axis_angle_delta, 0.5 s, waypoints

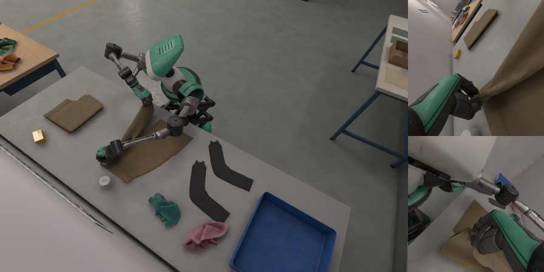R 363 83 171, 0 1 -100, -31 95 1, 3, tips 16 41 123, 21 60 125, 4 58 125, -12 54 122, -27 56 109. L 738 233 71, 21 4 -98, -30 95 -3, 4, tips 16 -40 122, 21 -59 124, 4 -59 124, -13 -55 122, -28 -57 109. Base. Camera 745 990 1161, -41 -40 -82, -75 66 5

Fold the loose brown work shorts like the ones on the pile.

right position: 0.0 -0.1 0.0; rotation: 0.97 0.22 0.01 0.1; gripper: 0.0; thumb: 0.0 0.7 -0.3; index: 0.0 -0.8 -0.3; middle: 0.0 -0.3 -0.1; ring: 0.0 0.0 0.0; little: 0.0 0.0 0.0
left position: 0.0 -0.1 0.0; rotation: 1.00 0.02 0.04 0.1; gripper: 0.0; thumb: 0.1 -0.6 -0.2; index: 0.0 0.6 -0.2; middle: 0.0 0.2 -0.1; ring: 0.0 0.0 0.0
base: -1.8 5.8 0.1
